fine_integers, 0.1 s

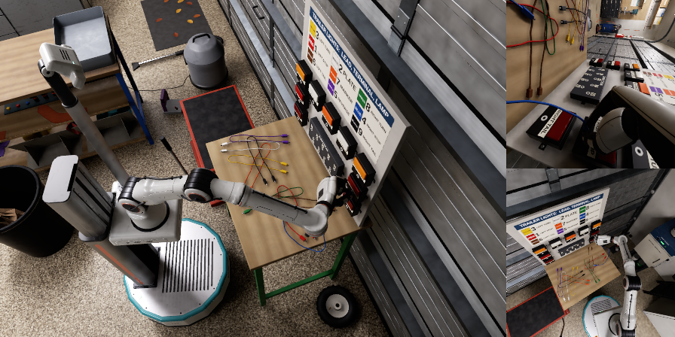R 900 -13 224, 84 22 -50, -26 96 -1, 0, tips 20 51 177, 24 79 178, 9 64 89, -15 61 80, -31 59 72. Base. Camera 557 -707 1564, -2 53 -85, 100 -5 -5
90044,-1334,22374,-2807,20786,1548,0,1954,5149,17663,2434,7894,17756,921,6390,8883,-1464,6057,7954,-3115,5938,7198,0,0,0

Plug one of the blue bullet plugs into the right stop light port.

90216,-1257,22259,-2770,20759,1533,0,2409,7356,16945,2666,5982,16988,918,6387,8868,-1461,6070,7931,-3043,5937,7187,10,-3,-1
